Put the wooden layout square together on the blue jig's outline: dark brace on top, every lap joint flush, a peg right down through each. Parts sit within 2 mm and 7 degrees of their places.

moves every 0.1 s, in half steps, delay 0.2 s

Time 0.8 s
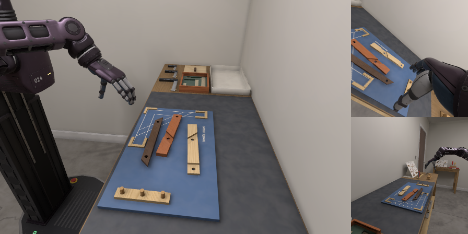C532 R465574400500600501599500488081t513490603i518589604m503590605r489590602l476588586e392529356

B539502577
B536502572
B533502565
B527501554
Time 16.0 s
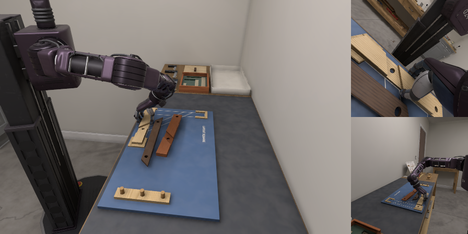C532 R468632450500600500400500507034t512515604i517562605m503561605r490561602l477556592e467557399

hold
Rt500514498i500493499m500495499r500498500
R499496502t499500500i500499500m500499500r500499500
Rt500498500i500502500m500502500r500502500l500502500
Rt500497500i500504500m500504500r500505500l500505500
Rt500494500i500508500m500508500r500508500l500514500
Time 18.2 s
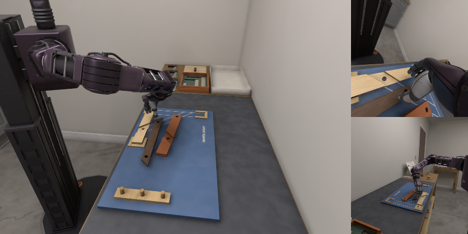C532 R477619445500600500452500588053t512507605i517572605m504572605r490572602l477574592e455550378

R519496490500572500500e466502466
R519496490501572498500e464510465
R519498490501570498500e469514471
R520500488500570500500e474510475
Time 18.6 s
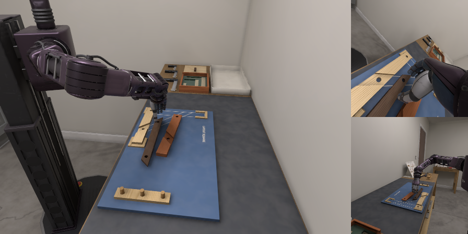C532 R481619443500600499501501600053t512506605i517572605m504572605r490572602l477575592e448550371

R520500488500572500500
R519500490500572500500
R519502490500572500500
R521502491500574500500
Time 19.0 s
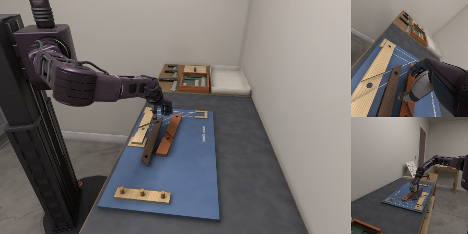C532 R485619440500600500548500588053t512506605i517572605m504572605r490572602l477575592e443552366

R522502490500574500500
R522504490501572498500
R522506490500572497500
R522508490500572500500e532506527
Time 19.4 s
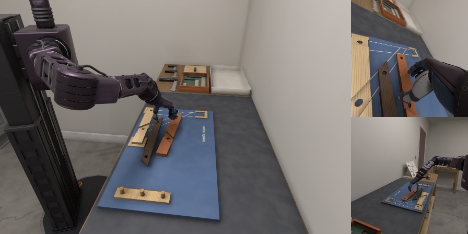C532 R490619437499600500588501548053t512506605i517572605m504572605r490572602l477575592e444555367

R521510491500572500500e537502534
R521514491500572500500e540500539
R516520493498560499500e536504538
R511526493497544500500e530506533
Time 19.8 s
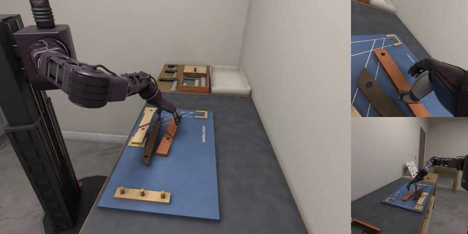C532 R494621435500600500600500505053t512506605i517572605m504572605r490572602l477575592e449556371

R505524497499524502500e516508519
R501514498500510500500e506506508
Re500504500
hold
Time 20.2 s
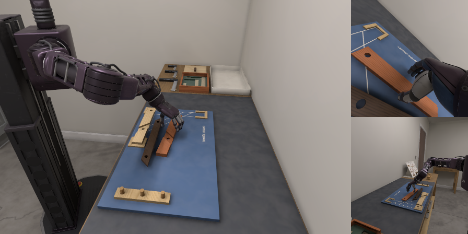C532 R497626434500600500598500478053t512506605i517572605m504572605r490572602l477575592e455557378

hold
hold
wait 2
R499510502
R499522502
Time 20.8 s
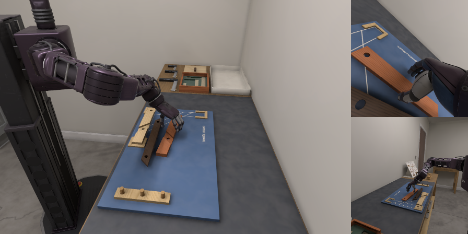C532 R497626433500600500598500478053t512506605i517572605m504572605r490572602l477575592e455558378

R499530502
R499526502
R499516502
hold
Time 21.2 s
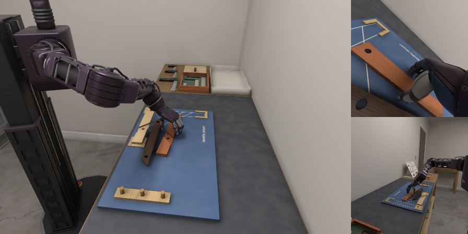C532 R497631433500600500598500478053t512506605i517572605m504572605r490572602l477575592e456559378

hold
Rt500505500i500494500m500494500r500494500l500496500
Rt500511500i500488500m500488500r500488500l500489500
Rt500511500i500488500m500488500r500488500
Rt500511500i500495500m500495500r500495500
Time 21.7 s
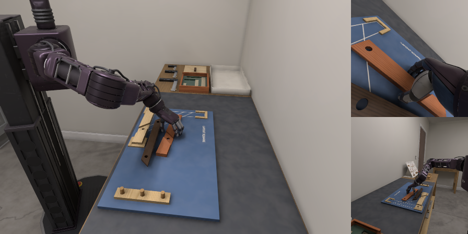C532 R497632433500600500598500478051t512507605i517571605m504571605r490571602l477573592e456561379

Rt501503499i500498499m500500499r500500501l500495499
Rt501515497i500493498m500498499r500499500
Rt502524494i500487497m500494498r500497499
Rt502527493i500486497m500492498r500495499
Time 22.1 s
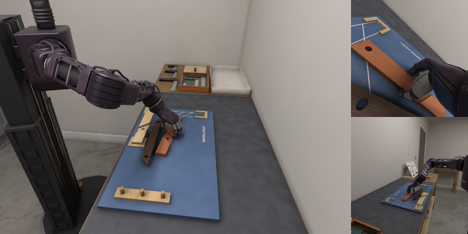C532 R497632433500600500598500478037t513513605i517563605m503563605r489563603l477561592e456561379

Rt502527492i500484496m500491498l500498500
hold
hold
Rt501526492
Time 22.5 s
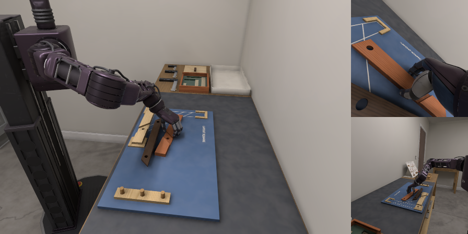C532 R497632433500600500598500478035t513515605i518562605m503562605r489562602l477559592e456561379

hold
hold
R499470502499502502500
R499446504499500502500e500464497
R500440518499484502500
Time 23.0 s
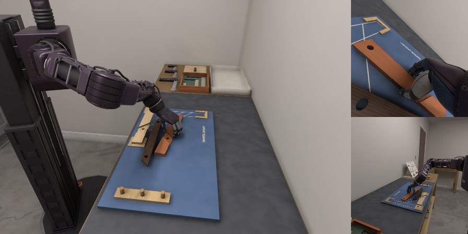C532 R497632433500600500598500478035t513515604i518562605m503562605r489562602l477558592e456561379

R500452534499462502500
R503468549499444504500t500526493r501495499
R505478556500434506500
R505486562500428506500e508478512
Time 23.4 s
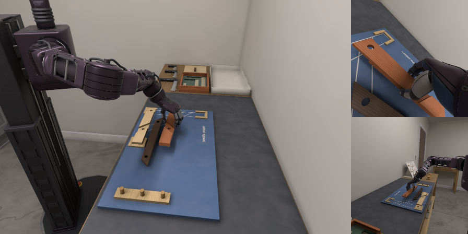C532 R497621439498600499600502500035t513515604i518562605m503562605r489562602l477558592e456554378

R504490561499428504500
R504494561499428504500
R504496561498428506500
R505498562497428503500
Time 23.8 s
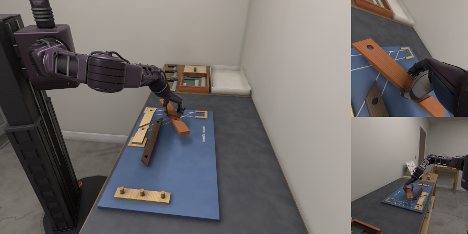C532 R498619451495600496588506548035t513515605i518562605m503562605r490562602l477558592e458550382

R505502562497430503500t500527492
R502506562497430503500
R502508562496428502500
R502516559496430502500
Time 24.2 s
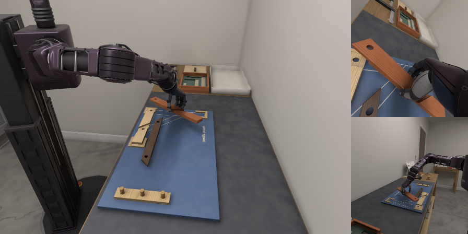C532 R499619463495599491553510584035t513515604i518562605m503562605r490562602l477558592e464548392

R503524555496434502500
R500532537497456500500
R498536521498476499500
R496526507498490499500
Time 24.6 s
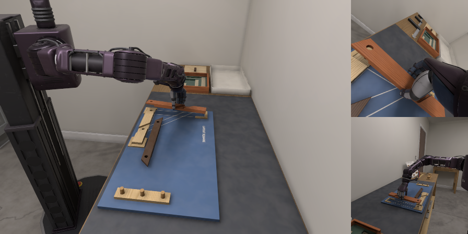C532 R500624474498599487513513598035t513515604i518562605m503562605r490562602l477558592e469555403

hold
hold
hold
R499498502
hold
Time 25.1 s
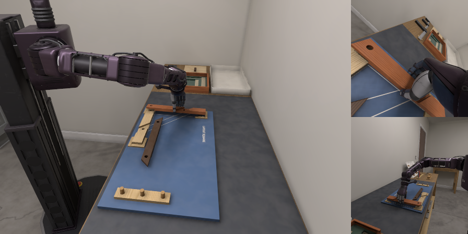C532 R500628475499599486509514599035t513515604i518562605m503562605r490562602l477558592e469557405

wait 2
R496502502501498496500
R495506503501498493500
R496510502
R496508502498500496500
R496506502
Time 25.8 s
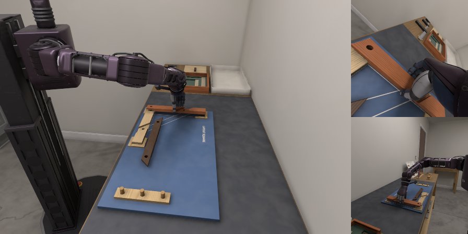C532 R500629475501599487508513599035t513515604i518562605m503562605r490562602l477558592e469557404

hold
R496500502500500503500
R497502503
R498502506
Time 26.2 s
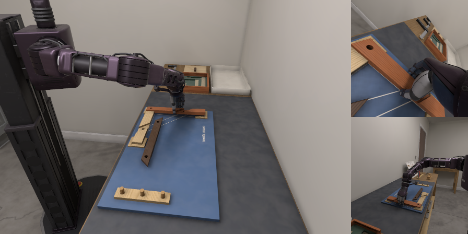C532 R500630475503599486509514599035t513515604i518562605m503562605r490562602l477558592e469558405

R498500506
R499498507e502492507
R499500507
R499502504508500499500
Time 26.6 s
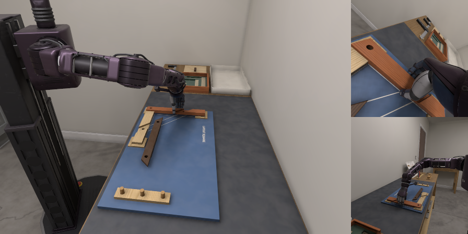C532 R500631476501599486508514599035t512515604i518562605m503562605r490562602l477558592e470558406

R496504499514500499500
R497506497518500497500i499486497m501493498r500495498
R497506497517500499500
R497504497511500499500
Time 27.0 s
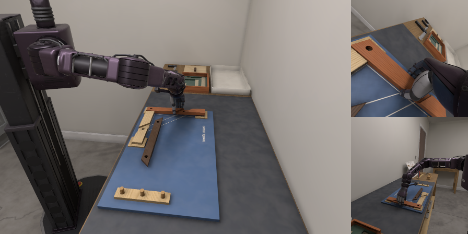C532 R500631476502600493509507599035t512514604i518561605m503561605r490561602l477558592e469560403

Rr500496499
hold
hold
hold
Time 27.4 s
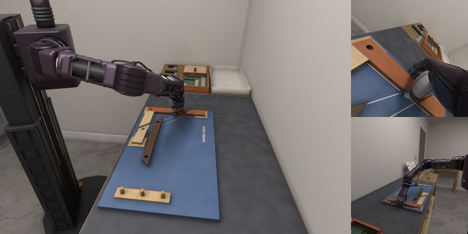C532 R500632476503600499509500600035t512514604i518561605m504561605r489561602l477558592e468562400

Rt500514497i499493499m500496499r500498500
R499496502t500499500i500499500m500499500r500499500
Rt500498500i500502500m500502500r500502500l500502500
Rt500496500i500504500m500504500r500504500l500505500
Rt500493500i500509500m500509500r500509500l500514500
Rt500495500i500507500m500507500r500507500
Rt500498500i500504500
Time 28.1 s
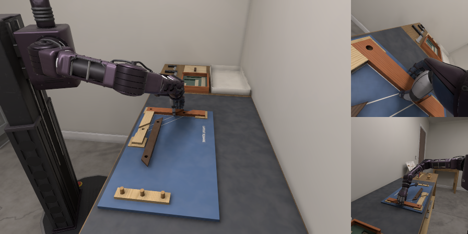C532 R500632476503600499509500600042t512511604i517565605m504565605r489564602l477561592e468562400

Rt500501500
R496486502
R496462502t500501500
R499434502
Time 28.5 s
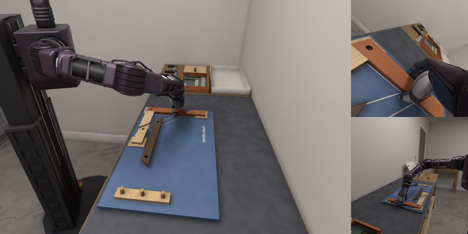C532 R500632476503600499509500600051t512507604i517570605m504570605r489570602l477572592e468562400

R499416502
R497414503
R496430502
R497452503
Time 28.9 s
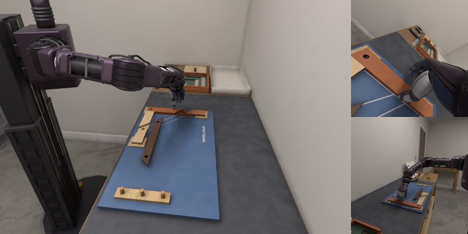C532 R500620476503600499509500600050t512508604i517570605m504571605r489570602l477572592e467556398

R499478502
hold
hold
hold
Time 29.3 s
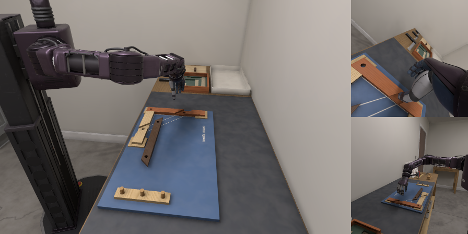C532 R500610476503600499509500600050t512508604i517570605m504571605r489570602l477572592e467552397

B500500499
B496503491
B490509476
B483516458
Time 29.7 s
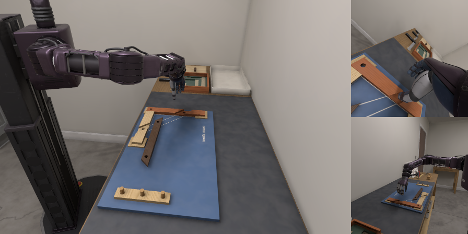C532 R500610475503600499509500600050t512508604i517570605m504571605r489570602l477572592e467552397

R489494504 B478521445
B475525436
B473527430
B474526432
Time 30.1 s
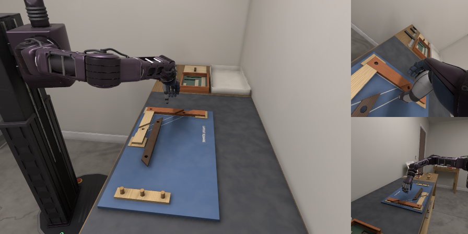C532 R490610462503600499524500597050t512508604i517570605m504571605r489570602l477572592e445552389

B476523439
B481518452
B487512466
B494506484
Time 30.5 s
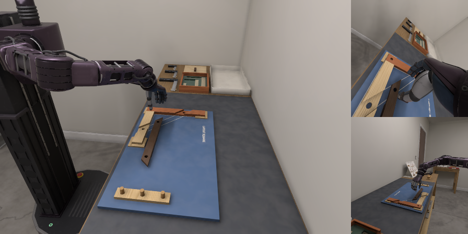C532 R477610449503600499539500592050t512508604i517570605m504571605r489570602l477572592e424552385

hold
hold
hold
hold
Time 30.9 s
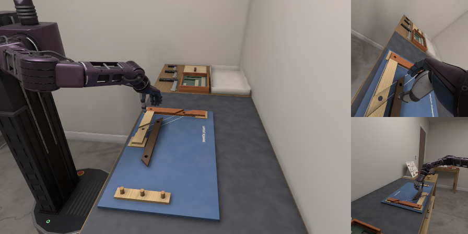C532 R474610446502600499543500590050t512508604i517570605m504571605r489570602l477572592e415552384

hold
hold
hold
R501502493500516500500t500505500i500495500m500495500r500495500l500495500
